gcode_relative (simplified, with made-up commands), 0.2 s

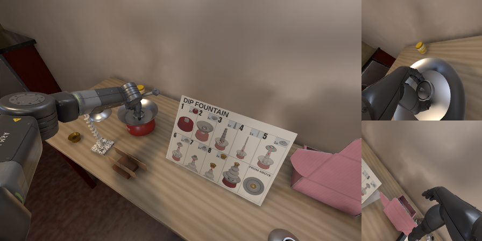R 381 -464 454, 0 0 -100, 100 0 0, 96, tips 15 -12 123, 21 106 124, 4 106 125, -13 107 122, -28 104 102. L 634 351 98, 0 2 -100, -84 -54 -1, 50, tips 14 -14 124, 24 -80 125, 6 -79 125, -10 -43 56, -22 -42 51. Base. Head 11 45. Camera 72 15 660, 70 14 -70, 20 -98 0

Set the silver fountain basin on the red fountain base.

T2 G91 G1 X0.0 Y0.3 Z-1.8 A0.0 B0.0 C0.0 S35.3
